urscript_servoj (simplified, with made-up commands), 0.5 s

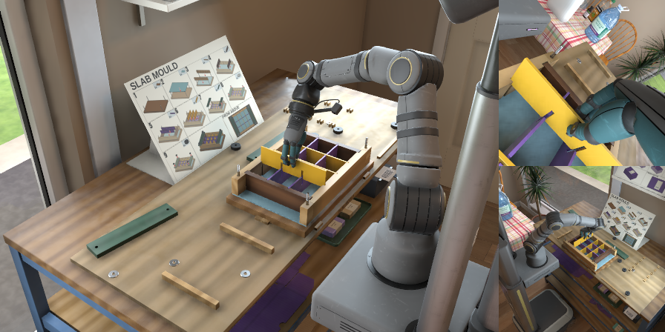R joints 65 32 44 95 14 81 -122, 405 -104 118, 0 5 -100, -9 99 5, 0, tips 13 35 105, 18 47 106, 3 46 105. Torso joints 541. Base. Camera -187 883 879, 49 -67 -56, -81 -59 -1
servoj([1.1300, 0.5519, 0.7650, 1.6554, 0.2404, 1.4137, -2.1208])
rq_move(255)
set_thumb([0.013, 0.035, 0.105])
set_index([0.018, 0.047, 0.106])
set_middle([0.003, 0.046, 0.105])
set_torso([0.541])
set_base([0.000, 0.000, 0.0000])

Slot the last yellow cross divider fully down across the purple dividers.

servoj([1.1124, 0.5889, 0.7477, 1.6744, 0.2173, 1.3655, -2.1276])
set_thumb([0.015, 0.044, 0.102])
set_index([0.018, 0.041, 0.103])
set_middle([0.004, 0.042, 0.103])
